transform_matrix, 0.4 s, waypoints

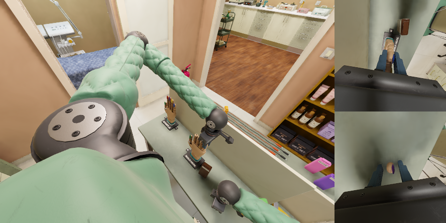R 396 25 835, 0 0 -100, -94 -34 0, 40. L 488 229 1045, 0 -1 -100, -100 1 0, 18. Base. Head 53 46. Camera 110 67 1676, 41 55 -72, 80 -60 0
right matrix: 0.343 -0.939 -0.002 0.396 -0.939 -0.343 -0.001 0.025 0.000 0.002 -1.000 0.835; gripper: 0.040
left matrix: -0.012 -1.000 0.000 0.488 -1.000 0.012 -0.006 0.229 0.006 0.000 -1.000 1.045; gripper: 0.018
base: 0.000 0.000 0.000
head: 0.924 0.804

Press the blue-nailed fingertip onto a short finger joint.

right matrix: 0.343 -0.939 -0.001 0.396 -0.939 -0.343 -0.001 0.025 0.000 0.001 -1.000 0.835
left matrix: -0.011 -1.000 0.000 0.487 -1.000 0.011 -0.001 0.229 0.001 0.000 -1.000 1.049; gripper: 0.000
head: 0.923 0.802
